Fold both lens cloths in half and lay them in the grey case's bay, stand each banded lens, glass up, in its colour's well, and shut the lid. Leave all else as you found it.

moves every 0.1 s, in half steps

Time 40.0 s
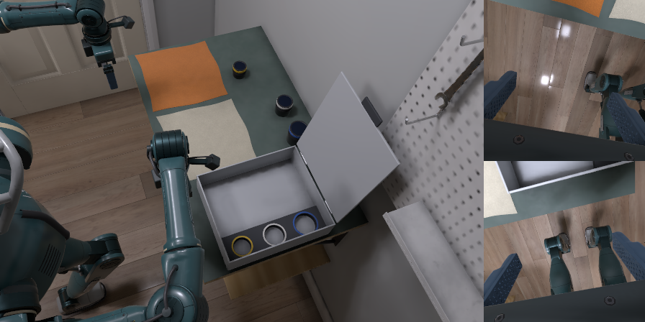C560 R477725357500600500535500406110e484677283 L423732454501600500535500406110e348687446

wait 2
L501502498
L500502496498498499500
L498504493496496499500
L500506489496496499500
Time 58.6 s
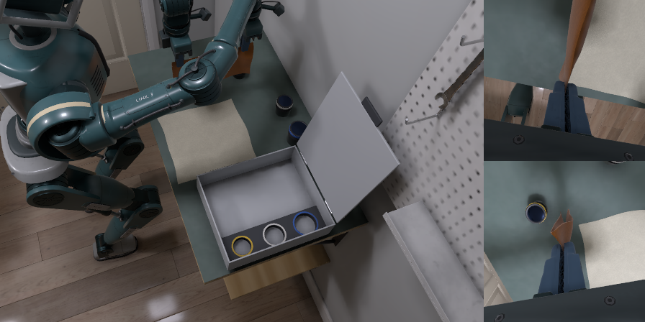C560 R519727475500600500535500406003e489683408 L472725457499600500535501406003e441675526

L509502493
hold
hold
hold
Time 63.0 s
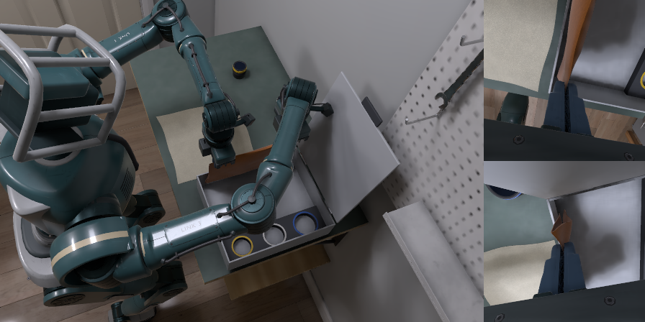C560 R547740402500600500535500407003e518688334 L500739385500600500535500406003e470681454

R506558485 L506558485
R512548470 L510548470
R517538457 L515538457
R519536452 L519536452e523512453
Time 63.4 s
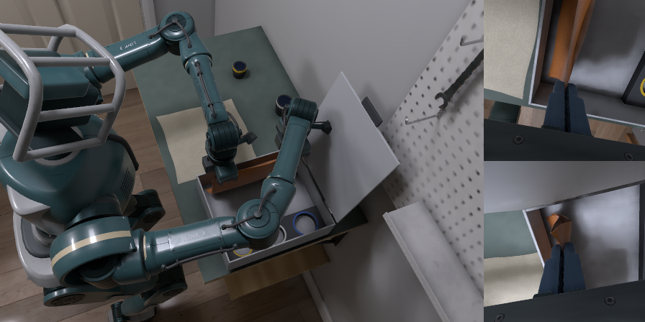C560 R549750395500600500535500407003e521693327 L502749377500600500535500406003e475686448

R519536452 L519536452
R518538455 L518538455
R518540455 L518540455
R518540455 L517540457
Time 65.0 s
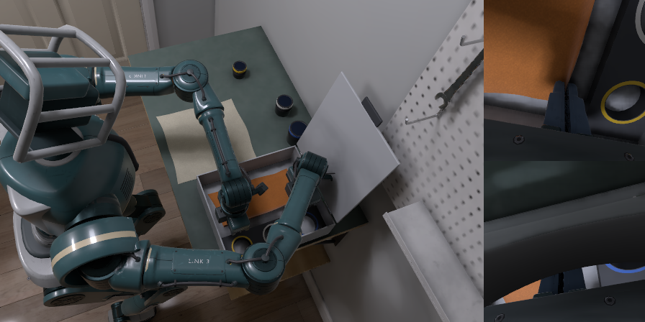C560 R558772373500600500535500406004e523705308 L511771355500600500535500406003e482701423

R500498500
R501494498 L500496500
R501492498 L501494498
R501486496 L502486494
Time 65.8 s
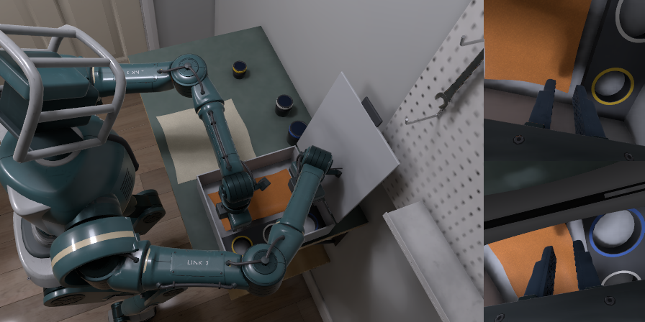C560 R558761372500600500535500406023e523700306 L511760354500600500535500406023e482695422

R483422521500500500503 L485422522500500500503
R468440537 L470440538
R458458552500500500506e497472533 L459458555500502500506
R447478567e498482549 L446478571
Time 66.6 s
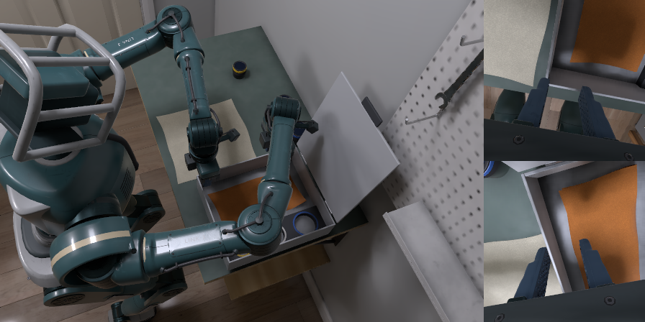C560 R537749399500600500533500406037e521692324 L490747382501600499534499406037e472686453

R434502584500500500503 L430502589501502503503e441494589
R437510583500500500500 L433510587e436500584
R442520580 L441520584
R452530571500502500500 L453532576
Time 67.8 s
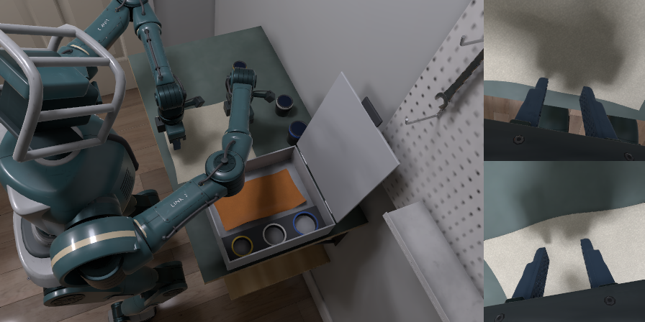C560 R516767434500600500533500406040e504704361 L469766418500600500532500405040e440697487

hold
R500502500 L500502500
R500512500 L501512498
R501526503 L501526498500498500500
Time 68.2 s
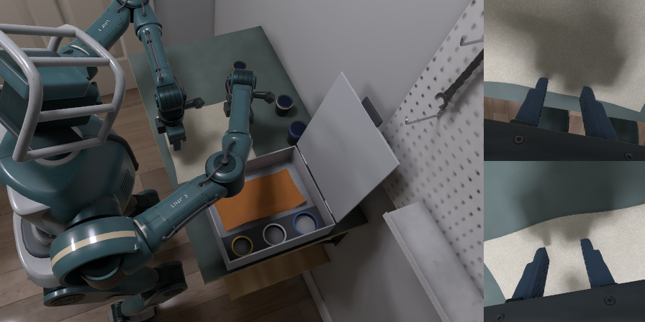C560 R516769434500600500533500406040e504704361 L469768418500600500532500405040e440698486

R501532503501498503500 L501532498
R499530502 L498530499
R500520500 L498520499
R500512500 L500510500
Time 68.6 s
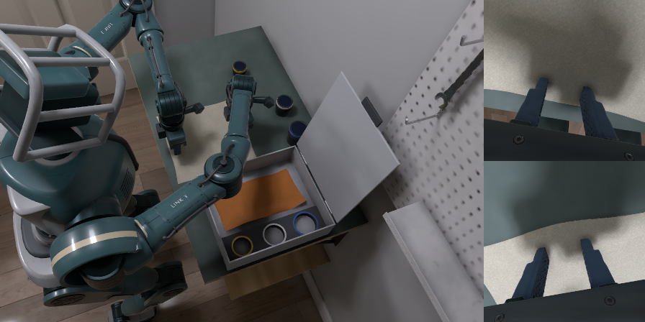C560 R516775434499600500534501406040e503708361 L468773418500600500533500406040e441701486

R500506500 L502504501
R500506500 L500504500
R500508500
hold
R500508500500500500500
hold
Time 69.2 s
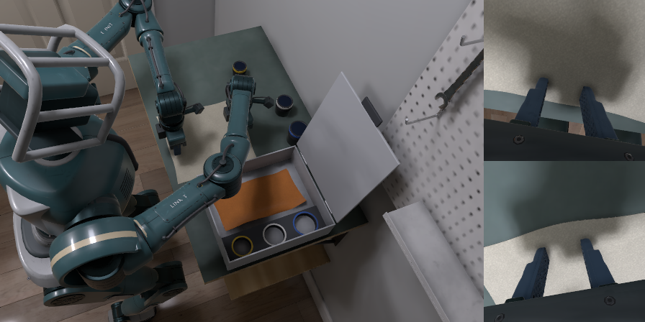C560 R516775434500600500534500406040e503708362 L468774418500600500533500406040e441701486

R500506500500500500490 L502504501502500501490
R500506500500500500490 L502504501502500501490
R500506500499500502490 L500504500500500500490
R500506500499500502490 L499504502499500502490
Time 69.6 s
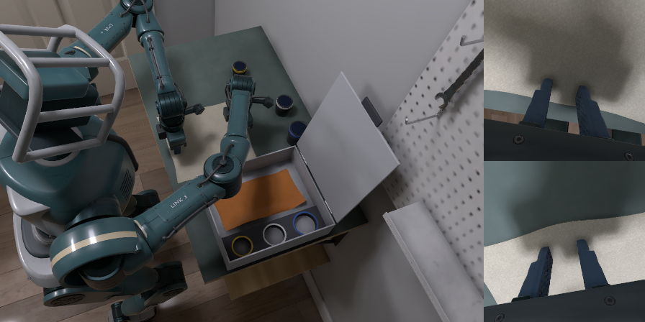C560 R516775434500600500534500406031e503708362 L469774418500600500533500406030e442701486

R500506500500500500490 L499504502499500502490
R500506500500500500490 L499504502502500501490
R500506500499500502490 L499504502502500501490
R500506500499500502493 L499504502500500500493
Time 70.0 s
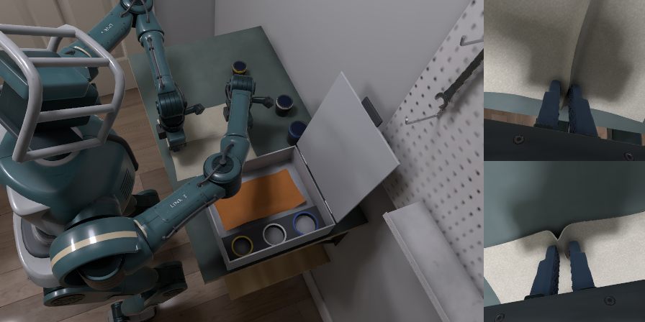C560 R516775434500600500534500406014e503708362 L469774418500600500533500406012e442701486

R500506500500500500493 L499504502500500500494
hold
hold
hold
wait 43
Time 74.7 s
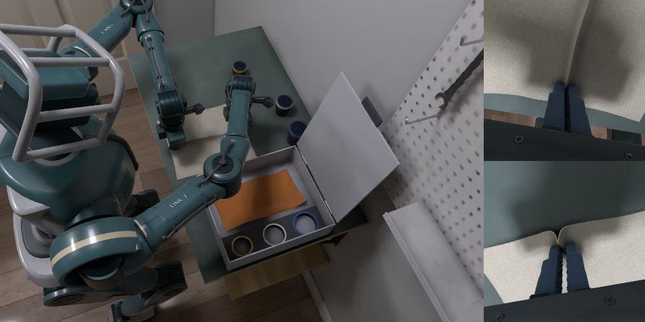C560 R516775434500600500533500406007e503708362 L469774418500600500533500406003e442701486

R503504499500500500497 L499504502499500502497
hold
hold
R503504499500500500497
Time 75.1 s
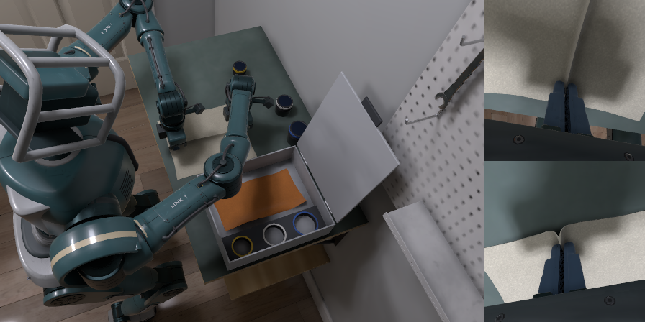C560 R516775434500600500534500406003e503708362 L469774418500600500533500406003e441702486

hold
hold
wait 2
R503482499 L497480501
R503456499 L500456500
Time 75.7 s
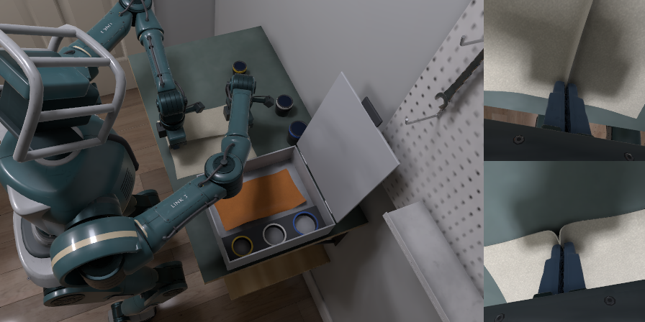C560 R516774434500600500534500406003e504707361 L469772418500600500533500406003e441701486

R503436497 L501438496
R505430493 L503430493
R511420487 L512420485502498501500
R518412481 L520412478e523446481
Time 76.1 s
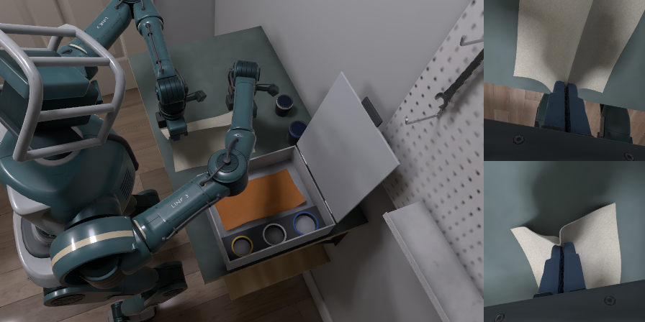C560 R518756432500600500533500406003e506699359 L471755416500600500534500406003e442693485

R524406477498498499500 L526406474500498500500e522442477
R525406475 L527408470e524446473
R529412471 L531414465500498500500
R536424465 L537424461
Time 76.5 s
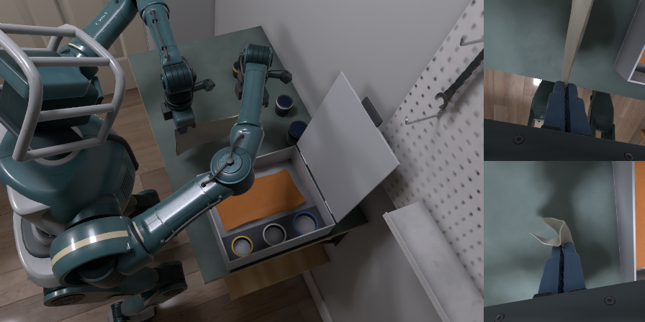C560 R524737426500600500534500406003e508689354 L477735409500600501535500406003e447681479

R540440458500498500500 L541440456
R544456455 L544458455500498500500
R547470452 L548472450
R551480447 L554482446
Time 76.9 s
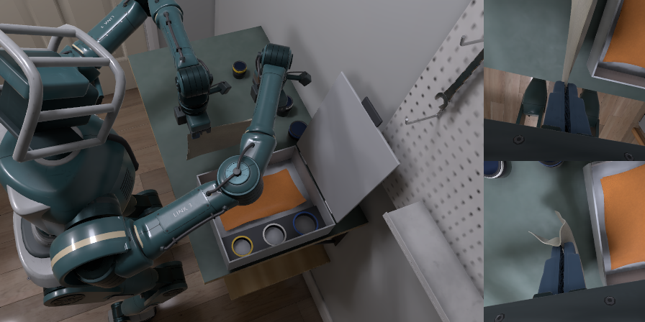C560 R533728416500600500535500406003e511684347 L486727399500600501536501407003e457675469

R558490441 L558490441
R559494439 L559496439e545490436
R552498445 L552500445
R543498457 L543500457
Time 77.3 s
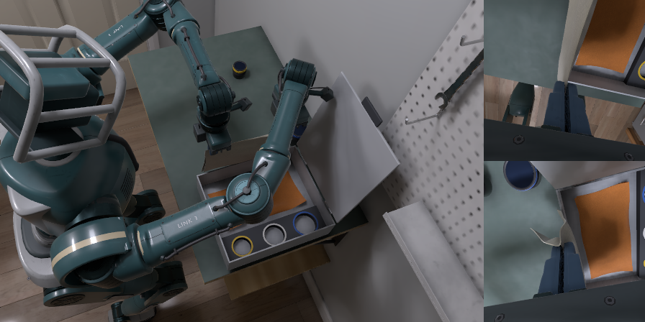C560 R545727404500600500535500406003e516683337 L498725386499600501535501407003e466674456

R524500477 L524500477
hold
R500500500500500500500
hold
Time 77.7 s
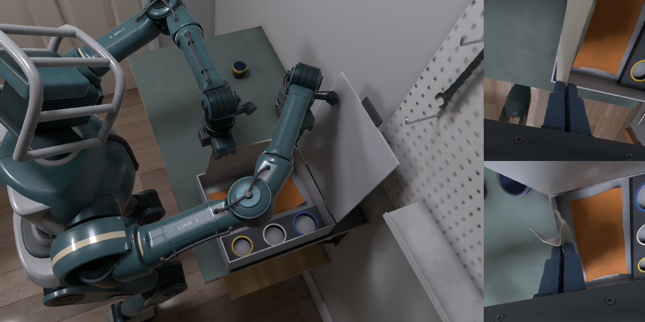C560 R547726402500600500535500406003e516683335 L500725385500600501535500407003e468674452

hold
R499524502 L500524500
R499548502 L500550500
R500566500 L502566501
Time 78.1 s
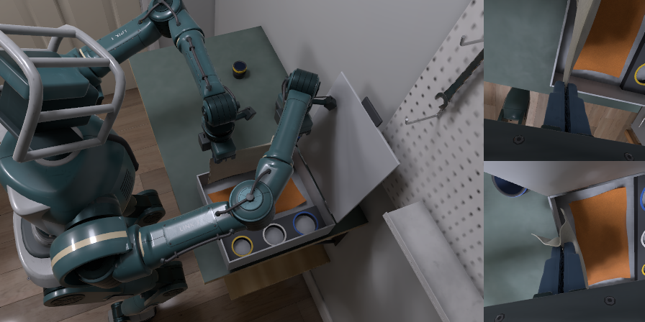C560 R547733402500600500535500406003e517686334 L500732385500600501536501407003e469676453

R503566499 L501566498
R503564493 L504564491
R507556481 L507556481e515520484
R514546465 L513546467
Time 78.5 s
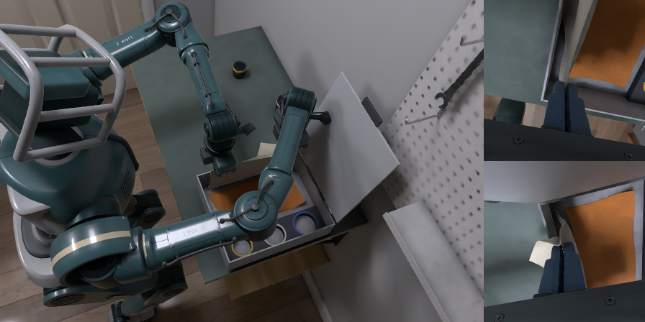C560 R548746399500600500535500406003e519692331 L501745382500600501536501407003e472682451

R518540454 L517538453
R520536450 L518538449
R520538450 L519538452498502499500
R519540452 L518540454
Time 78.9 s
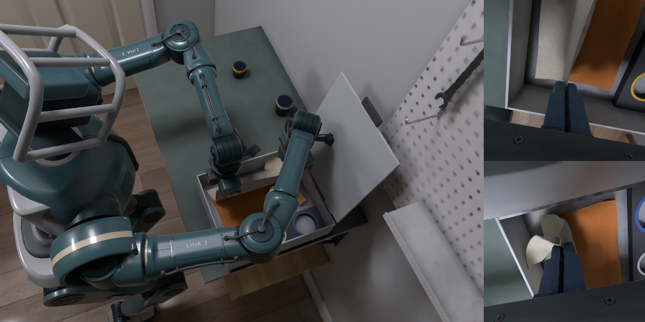C560 R552754389500600500535500406003e522697321 L505753371500600500535500406003e477687441

R518542454 L517542453
R518544455 L516544455
R516540461 L516542459
R515538467 L513536467
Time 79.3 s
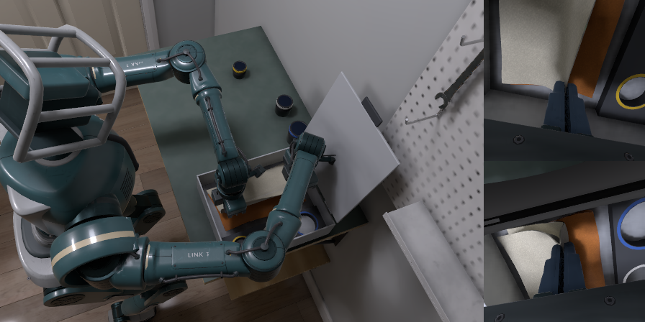C560 R555763380500600500535500406003e523701313 L509762362500600500535500406003e481693432

R512532475 L510532474
R509530478 L509530478
R508526480 L506526479e505508472
R505516487 L503516486e502502484
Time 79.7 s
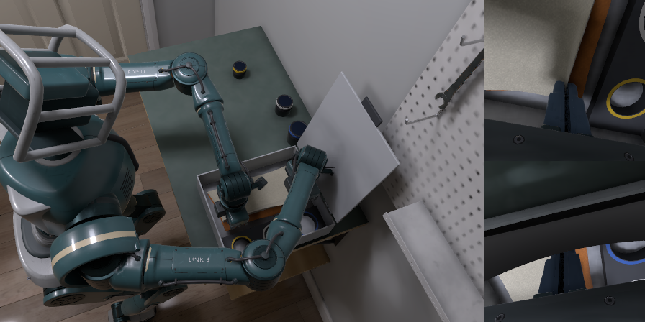C560 R557769375500600500535500406003e523704310 L510768357500600500535500406003e482697425

R501506496
hold
hold
R500498500500500500520 L500498500500500500520
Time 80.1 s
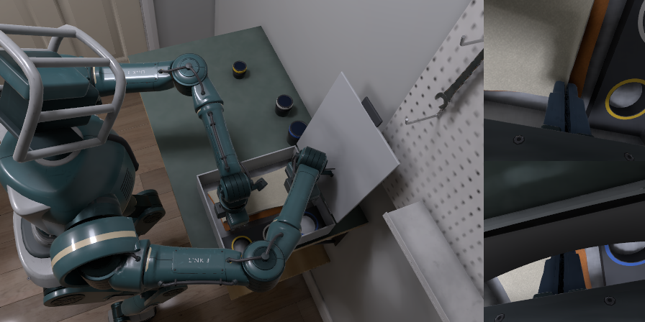C560 R557770375500600500535500406004e523704309 L510769357500600500535500406003e482697425

R502496501 L500496500
R500496500 L500496500
R501494498 L501494498
R502486494 L502486494
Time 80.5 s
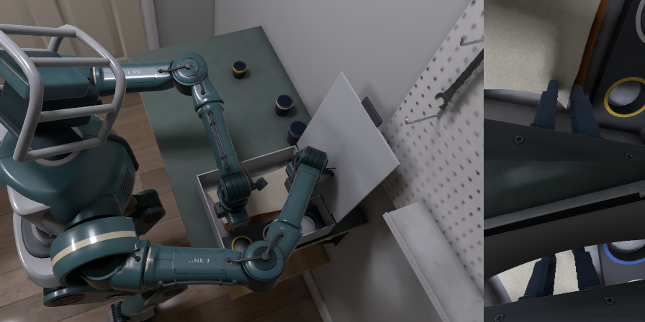C560 R557769374500600500535500406023e523704309 L510767357500600500535500406021e482697425

R503476493 L503478493
R502458494 L502460494
R499438497e498466493 L501442498
R497416497e498452495 L500424500
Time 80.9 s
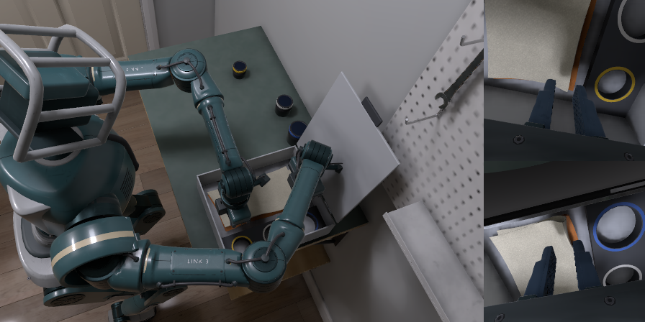C560 R557758373500600500535500406023e523700308 L511757356500600500535500406023e482693424

R497406490501500498508 L503414508501502498507
R494414472 L518430535499514491500
R491428451501500496518 L535458568497526486512
R488450428503500493500 L548486590495536481500
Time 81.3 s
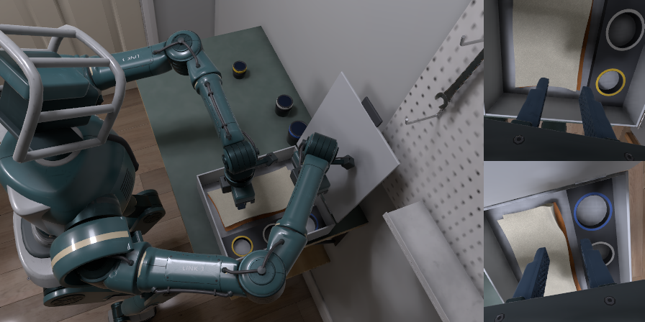C560 R556740366503600501535500406044e521691301 L516745366508600498522496403040e479686432

R484466410504500491519 L556502598495540479511e474502593
R482474400504500491500 L557508600496540477500
R480478398504500491520 L558508603496540477510
R481480396504500491500 L558510603496540477500
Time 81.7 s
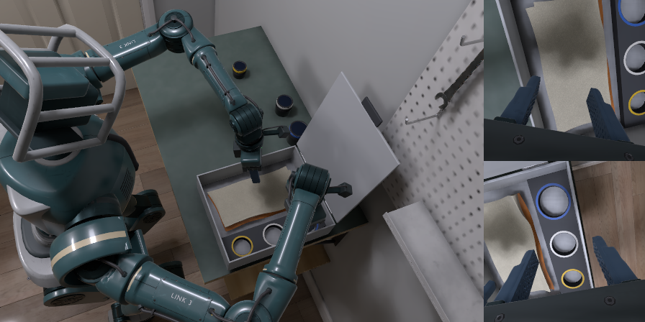C560 R551735345511599504535500406071e515689278 L529746388523597489491491401058e473688452

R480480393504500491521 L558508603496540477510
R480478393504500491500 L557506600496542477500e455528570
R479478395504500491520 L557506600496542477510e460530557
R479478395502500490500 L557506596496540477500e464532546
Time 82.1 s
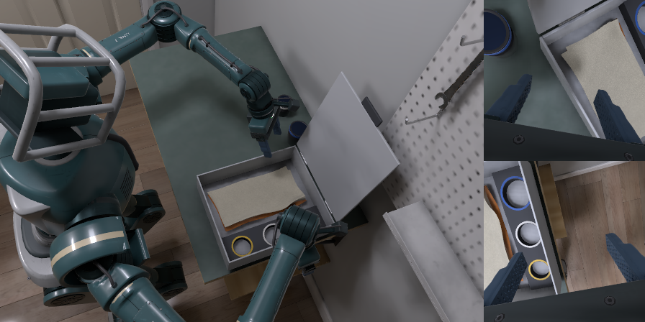C560 R546730322518598508535501406101e501692257 L541748409534591477460492409077e464695467

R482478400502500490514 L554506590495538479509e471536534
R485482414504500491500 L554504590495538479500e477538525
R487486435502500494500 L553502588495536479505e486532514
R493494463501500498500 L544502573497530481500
